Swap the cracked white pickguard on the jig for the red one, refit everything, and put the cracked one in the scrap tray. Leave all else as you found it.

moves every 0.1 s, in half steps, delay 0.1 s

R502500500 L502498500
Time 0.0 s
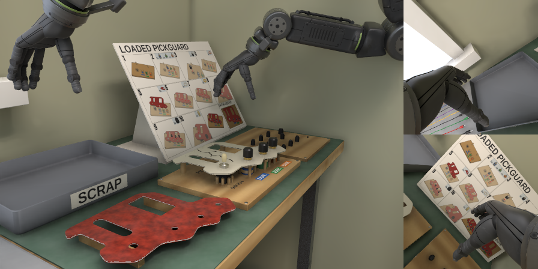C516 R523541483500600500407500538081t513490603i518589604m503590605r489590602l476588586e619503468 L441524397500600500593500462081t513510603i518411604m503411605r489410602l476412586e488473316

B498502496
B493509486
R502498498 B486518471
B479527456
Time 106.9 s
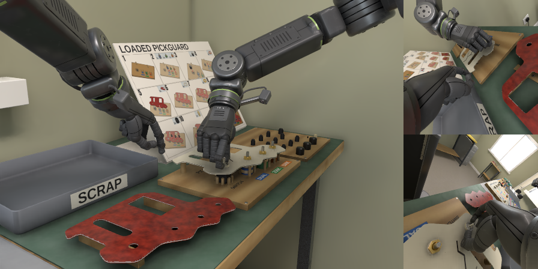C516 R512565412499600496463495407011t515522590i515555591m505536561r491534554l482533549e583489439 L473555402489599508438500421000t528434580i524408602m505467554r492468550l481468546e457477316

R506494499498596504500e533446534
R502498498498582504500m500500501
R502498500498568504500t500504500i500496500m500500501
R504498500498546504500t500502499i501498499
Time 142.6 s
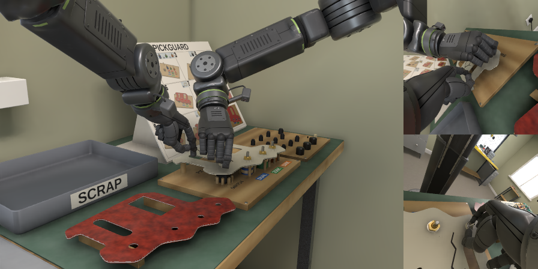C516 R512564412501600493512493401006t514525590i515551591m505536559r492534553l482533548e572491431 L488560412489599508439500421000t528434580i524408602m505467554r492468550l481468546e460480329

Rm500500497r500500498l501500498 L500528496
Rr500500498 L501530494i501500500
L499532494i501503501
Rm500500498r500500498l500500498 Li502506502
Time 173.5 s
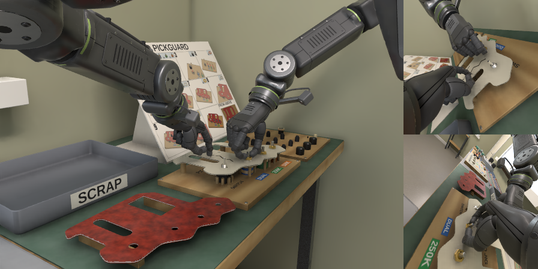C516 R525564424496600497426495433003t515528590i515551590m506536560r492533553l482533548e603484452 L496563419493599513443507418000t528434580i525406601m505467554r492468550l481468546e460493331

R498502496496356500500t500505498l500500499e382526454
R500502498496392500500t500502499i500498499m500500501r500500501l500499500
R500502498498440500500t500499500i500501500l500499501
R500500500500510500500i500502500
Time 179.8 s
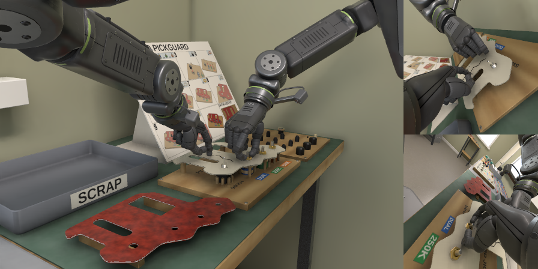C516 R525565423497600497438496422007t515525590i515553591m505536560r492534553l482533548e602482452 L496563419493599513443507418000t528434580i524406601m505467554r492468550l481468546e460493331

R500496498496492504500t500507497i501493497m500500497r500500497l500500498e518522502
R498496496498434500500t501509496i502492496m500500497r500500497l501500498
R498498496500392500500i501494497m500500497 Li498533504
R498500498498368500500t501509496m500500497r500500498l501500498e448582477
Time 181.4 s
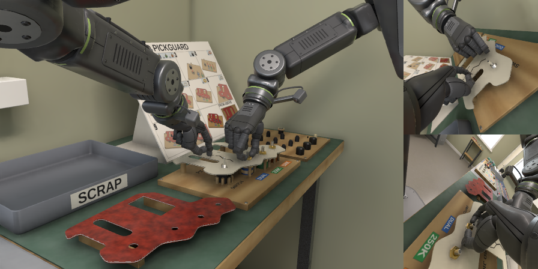C516 R525565424497600498433496426007t515525590i515553590m505536558r492534552l482533548e602484452 L496563419493599513443507418000t528434580i524406601m505467554r492468550l481468546e460493331

R498496498496508504500t500507498i500495498m500500499r500501499l500500499e506500501
R498496496498444502500t501509496i501492496r500500497
R498498496500394500500t500498501i500499501m500500502r500500501l500500501e491590489
R498500496498366500500t500501500i500499501m500500502l500500501
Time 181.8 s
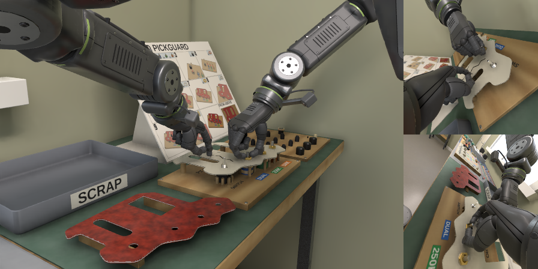C516 R525564424495600497419494441003t515527590i515550590m505536559r492534553l482533548e603479452 L496563419493599513443507418000t528434580i525406601m505467554r492468550l481468546e460493332

R498500498496354502500t501505498i501496499m500501500r500501500l500500499e409560466
R498502498494352499500t500503499i500497499m500500498r500500498e380536455 Li499532504
R500502498494378499500t500502499i500498499
R500502498496422500500t500499500i500501500m500499500r500499500l501500501
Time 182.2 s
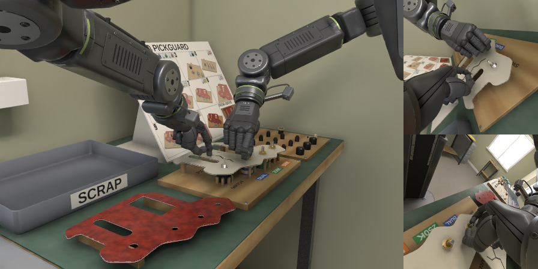C516 R525564423499600495478495403004t515527590i515551590m505537560r492534553l482533548e594490448 L496563419493599513443507418000t528434580i525406601m505467554r492468550l481468546e460493331

R498502498498488500500t500497500i500503501m500500502r500500502
R498500500500554500500i499504502e546492519
R500498500500604500500t499497501i499503501m500501502l500500501
R502496500500632500500t500499501r500500501l500500501e610466540
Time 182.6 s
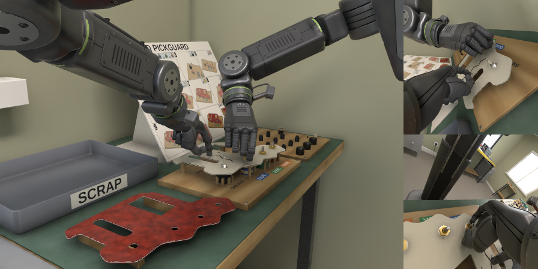C516 R525565423500600493505493400006t515525590i515552591m505536561r492534554l482533549e588491446 L496563419493599514443507418000t528434580i525406601m505467554r492468550l481468546e460493331

R504496502500644502500e599446536
R502498502500648502500i500499500
R502498504498622504500t500503500i500497500 Li498532504
R502496502495578506500t500503499i500497499
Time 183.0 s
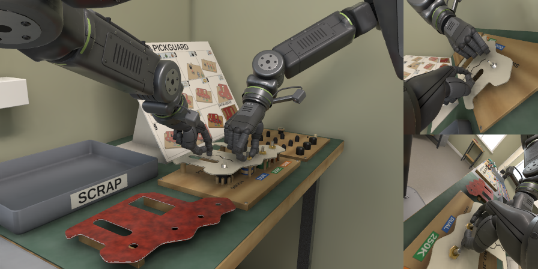C516 R525565424497600497434496425009t515524590i515555592m505537562r492534555l482533550e602484452 L496563419493599513443507418000t528434580i524406601m505467554r492468550l481468546e460493331

R500496498496512504500t500507497i501494497m500500498r500500498l500500498e510500501
R498496496498450502500t501509496i502492496m500500497e522566498
R498498496498402500500r500500497
R498500498498374500500t502509496m500500497l501500498e462590480
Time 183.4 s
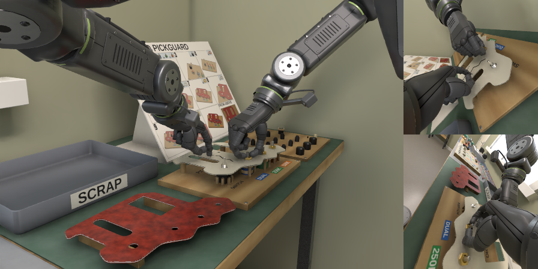C516 R525564423494600497416494446004t514527590i515550590m505537561r492534554l482533549e603478452 L496563419493599513443507418000t528434580i524406601m505467554r492468550l481468546e460492332

R498502498496358500500r500500498
R498502496496352500500m500500497r500500498l501500498e388540458
R500502496496370500500t501505498i500496499m500500499r500500499l500500499
R500502496496412500500t500501500i500499500m500500501r500500501l500500501
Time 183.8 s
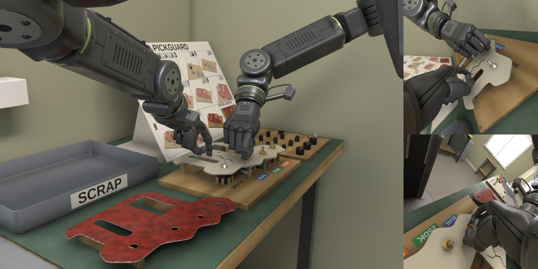C516 R525564423498600495474495404003t514528590i516551590m505537557r492534551l483533546e595490449 L496563419493599514443507418000t528434580i524406601m505467554r492468550l481468546e460493332

R500502498498474500500t500499500i500501500m500500502
R498502500498542500500t500498500i500502500l500500501
R500500500500596500500t500498500e583486533
R502498500500628500500
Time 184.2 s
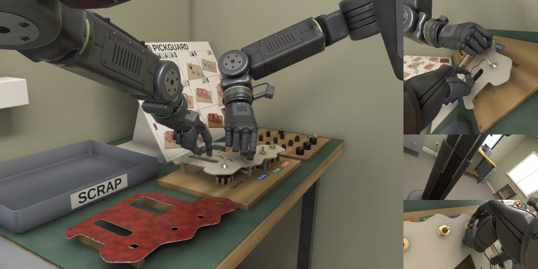C516 R525564423500600494502494400005t514526590i516551590m505537558r492534552l482533547e588492446 L496563419493599514443507418000t528434580i524406601m505467554r492468550l481468546e460493332

R504496500500640502500i500501500e603452537
R502498502500644502500 Li499532504
R502498502498628504500t500504500i499498501m500500504r499500503l500500503e520394516
R500496502495588506500t501502499i499499500m500500503l500500502
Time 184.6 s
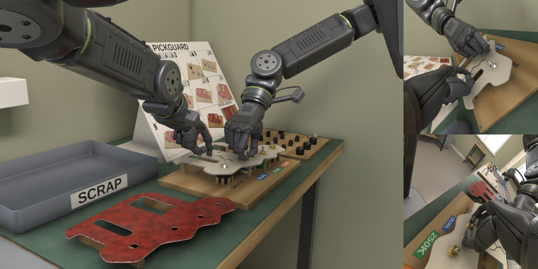C516 R525565423497600497438496422007t514525590i516553590m505537558r492534552l482533547e602486451 L496563419493599513443507418000t528434580i524406601m505467554r492468550l481468546e460493331

R500496500496532504500t501505498i500496499m500500501r500501500l500501500e500472502
R498496498496464502500t501507497i501493497m500500497r500500497l500500498e520548500
R498498496498412500500t501508497l501500498 Li499532505
R498498496498376500500t501509496i501493497m500500497r500500498l501500498e472594481
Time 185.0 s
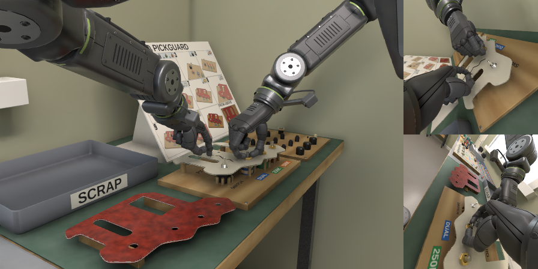C516 R525564423495600497417494444004t515527590i515551590m506537560r492534553l482533548e603478452 L496563419493599513443507418000t528434580i524406601m505467554r492468550l481468546e460493332

R496500498498358502500m500500497r500500498l501500498
R498502496496352502500t501509496r500500498e388540460
R498502496496364502500t501506498i501495498m500500499l500500499
R498502496496404500500t500501500i500499500m500500501r500500501l500500501
